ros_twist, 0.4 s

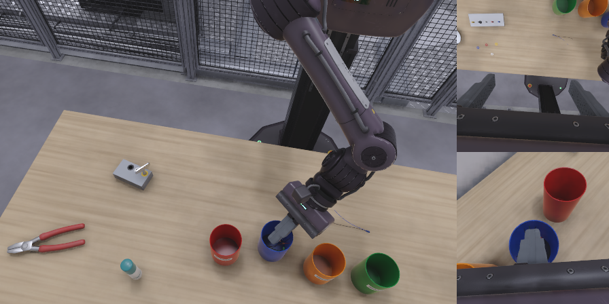R 635 -125 96, 50 -47 -73, -68 -73 0, 0. L 498 201 409, 0 0 -100, 0 -100 0, 110. Camera 865 -199 782, -52 -8 -85, -18 98 2

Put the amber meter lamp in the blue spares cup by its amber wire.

right_twist: {linear: {x: 0.001, y: 0.000, z: 0.001}, angular: {x: 0.00, y: 0.00, z: 0.00}}
right_gripper: {position: 0.014}
left_twist: {linear: {x: 0.000, y: 0.000, z: 0.000}, angular: {x: 0.00, y: 0.00, z: 0.00}}
left_gripper: {position: 0.110}
